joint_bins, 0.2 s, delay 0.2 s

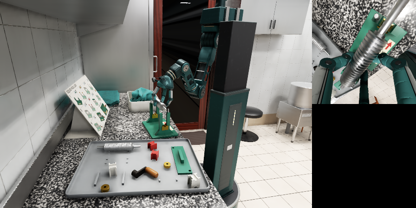R joints -108 16 126 -21 -89 -159, -6 434 1000, -2 28 -96, -20 -94 -27, 39, tips 0 -33 157, 22 13 152, -22 13 152. Torso joints 703. Base. Camera -860 983 1358, 81 -49 -33, -52 -86 1

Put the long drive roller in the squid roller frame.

128 118 118 127 146 135 42 128 128 128 128 128 128 128 128 128 128 128 128 128
